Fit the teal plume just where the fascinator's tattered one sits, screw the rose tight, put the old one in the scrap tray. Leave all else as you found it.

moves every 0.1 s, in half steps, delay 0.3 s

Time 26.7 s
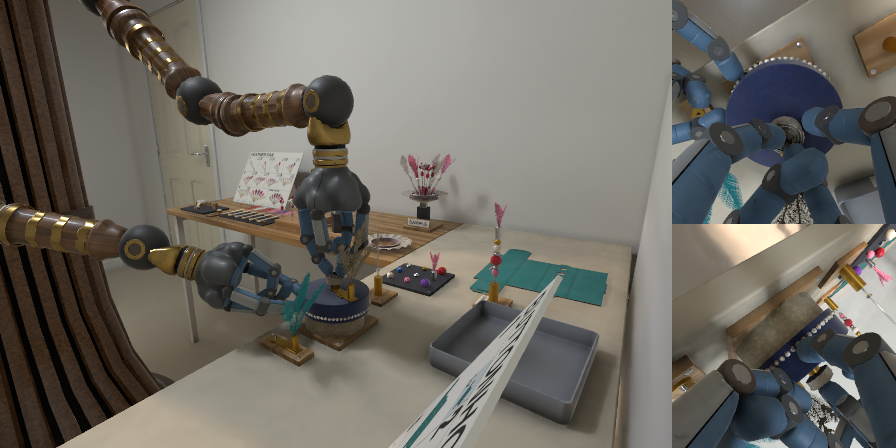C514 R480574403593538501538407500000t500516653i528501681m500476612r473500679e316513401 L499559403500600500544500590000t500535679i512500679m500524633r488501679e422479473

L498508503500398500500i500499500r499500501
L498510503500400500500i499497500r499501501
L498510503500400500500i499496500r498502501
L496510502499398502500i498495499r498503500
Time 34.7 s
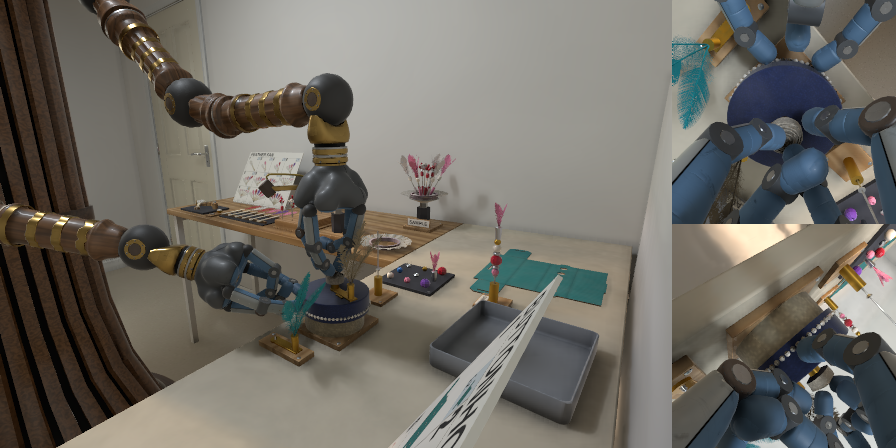C514 R480574403593538501538407500000t500516653i528501681m500476612r473500679e316513401 L499558403500600500428500570000t500535679i512500679m500524633r488500679e418481469

L499498502500598500500
L501502503500588500500
L499510502500564500500
L499514502
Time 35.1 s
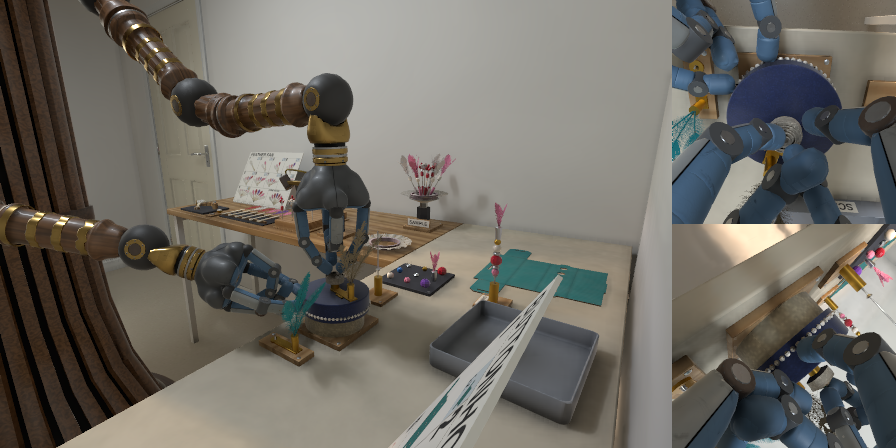C514 R480574403593538501538407500000t500517653i528501681m500476612r473500679e316513401 L499558403501600500497500600000t500535679i512500679m500524633r488500679e420481472

L499510502499468502500
L501510503499420502500i501499501
L501510503500402500500
L499510502500398500500i502498502r500500501
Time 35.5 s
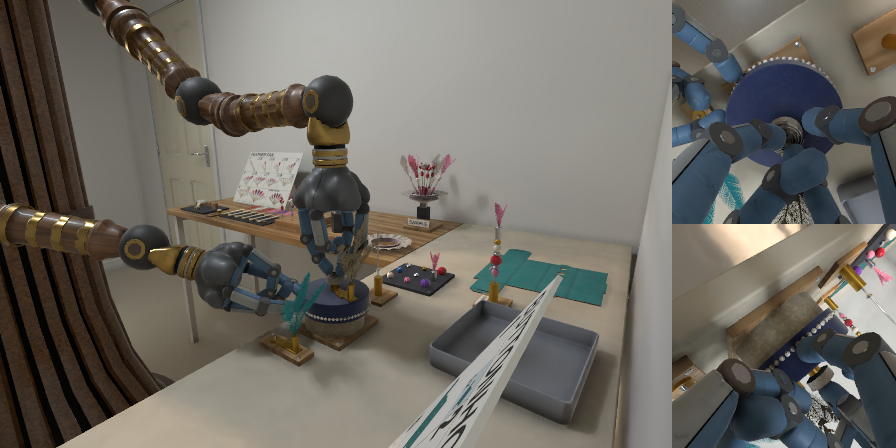C514 R480574403593538500538407500000t500516653i528501681m500476612r473500680e316513401 L499559403501600500543500590000t500535679i512500678m500524633r488500679e422480473

L499510502500398500500
L498510503502400501500i503497502e496498491
L498510503502400501500
L496510502500400500500i502497501r500498501
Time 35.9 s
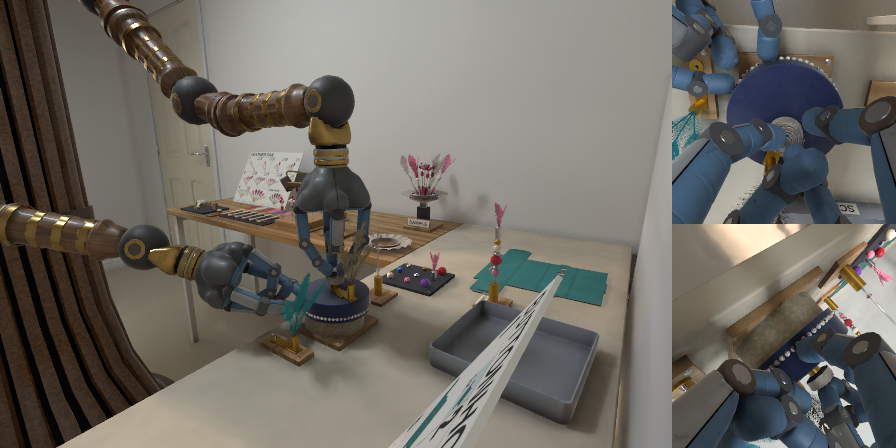C514 R480574403593538501538407500000t500516653i528501681m500476612r473500679e316513401 L499558403500600499477501597000t500535679i512501679m500524633r488500679e420480471

L496510502500400500500i500498500r500498500
L494510501500400500500i499500499
L494508501500408500500i497502498r499499500
L494500501500432500500i496504497r499501500
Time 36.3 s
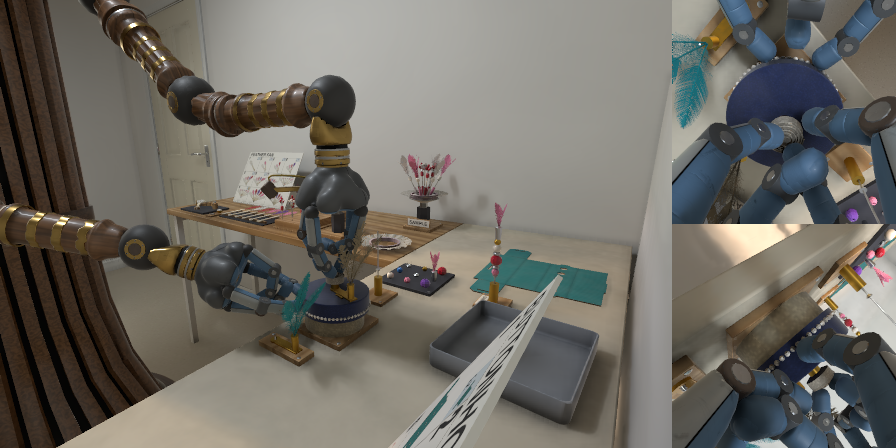C514 R480574403593538500538407500000t500517653i528501681m500476612r473500679e316514401 L499558403500600500416500555000t500535679i514499680m500524633r488500679e419480469

L497494501r500503499
L499494502499530502500r501505499
L499496502499578502500i500499501r501502500
L499498502500594500500i501498501r500499500
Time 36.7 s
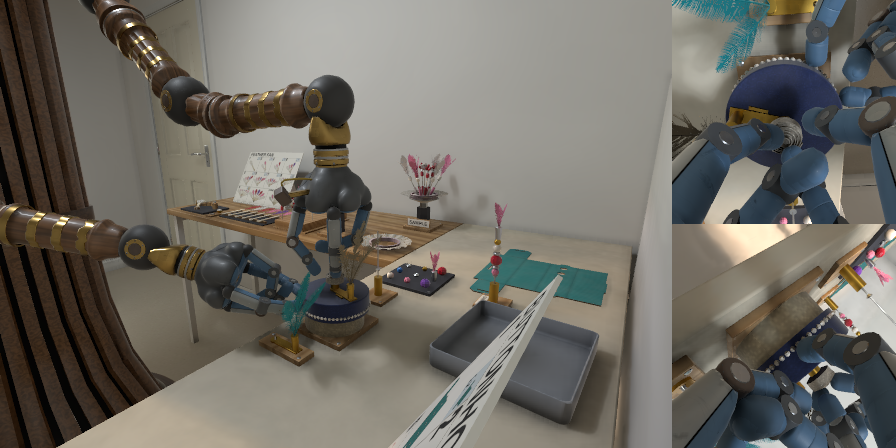C514 R480574403593538500538407500000t500516653i528501681m500476612r473500679e316514401 L499558403500600501400500493000t500535679i512500679m500524633r487498679e416481466

L501500503498598499500r500498500
L501500503500598500500
L501500503500598500500
L499498502499598502500
